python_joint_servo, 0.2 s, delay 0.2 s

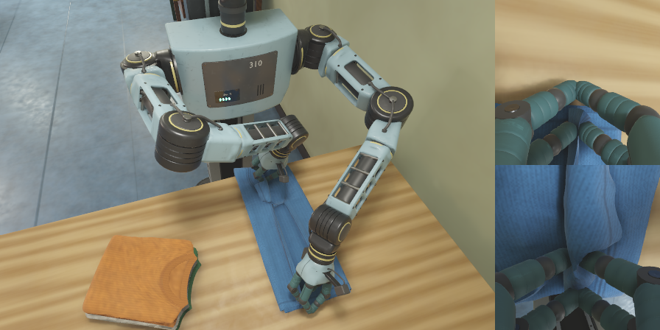R joints 98 -6 -112 106 -75 78 16, 245 32 842, -14 -26 -96, 1 -97 26, 1, tips 18 -10 128, 19 7 128, -19 5 127, -19 -4 127. L joints 86 19 -108 74 -108 40 -18, 627 12 837, 47 -31 -83, 0 -94 34, 0, tips 19 4 131, 19 -5 132, -19 -8 129, -19 8 129. Torso joints 660. Base. Camera 711 -173 1567, -57 19 -80, 30 95 1
right.servo_j([1.714, -0.096, -1.954, 1.850, -1.315, 1.358, 0.284])
right.gripper.move(0.001)
right.move_thumb(0.018, -0.010, 0.128)
right.move_index(0.019, 0.007, 0.128)
right.move_middle(-0.019, 0.005, 0.127)
right.move_ring(-0.019, -0.004, 0.127)
left.servo_j([1.506, 0.330, -1.885, 1.299, -1.881, 0.704, -0.311])
left.gripper.move(0.000)
left.move_thumb(0.019, 0.004, 0.131)
left.move_index(0.019, -0.005, 0.132)
left.move_middle(-0.019, -0.008, 0.129)
left.move_ring(-0.019, 0.008, 0.129)
torso.move(0.660)
base.move(0.000, 0.000, 0.000)

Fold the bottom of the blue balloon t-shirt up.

right.servo_j([1.716, -0.081, -1.941, 1.862, -1.331, 1.331, 0.282])
right.gripper.move(0.000)
right.move_thumb(0.018, -0.011, 0.129)
right.move_index(0.019, 0.006, 0.127)
right.move_middle(-0.019, 0.006, 0.127)
right.move_ring(-0.019, -0.005, 0.127)
left.servo_j([1.505, 0.355, -1.887, 1.312, -1.879, 0.698, -0.323])
left.move_thumb(0.019, 0.006, 0.128)
left.move_index(0.019, 0.001, 0.125)
left.move_middle(-0.019, -0.004, 0.126)
left.move_ring(-0.019, 0.004, 0.126)
